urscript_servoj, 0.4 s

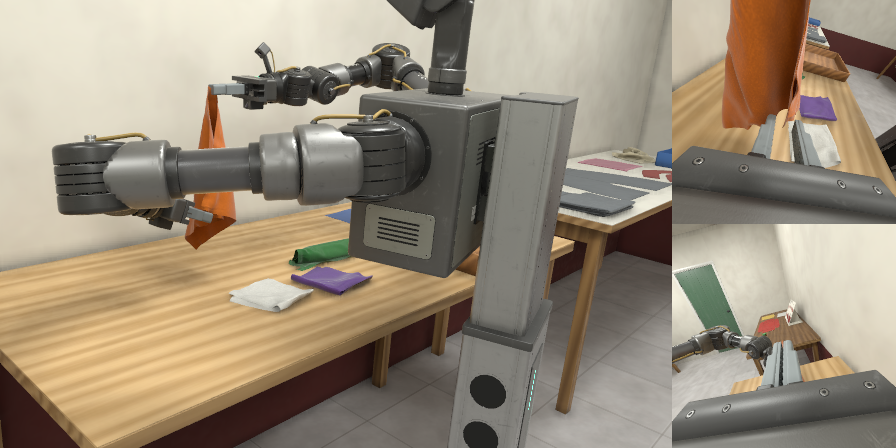R joints 113 40 -113 117 12 -7 -77, 554 -9 1234, 37 93 -3, 93 -37 0, 2. L joints 83 39 -97 93 -24 40 61, 531 64 976, -19 -91 -37, -98 21 0, 24. Torso joints 702. Base. Camera -280 1061 1346, 42 -86 -28, -89 -46 7
servoj([1.9787, 0.7003, -1.9795, 2.0492, 0.2067, -0.1135, -1.3524]) # right
rq_move(251) # right
servoj([1.4554, 0.6812, -1.6989, 1.6248, -0.4219, 0.7066, 1.0641]) # left
rq_move(199) # left
set_torso([0.702])
set_base([0.000, 0.000, 0.0000])

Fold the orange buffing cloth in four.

rq_move(244) # right
servoj([1.4521, 0.6778, -1.6976, 1.6265, -0.4211, 0.6993, 1.0654]) # left
set_base([0.000, 0.000, 0.0002])
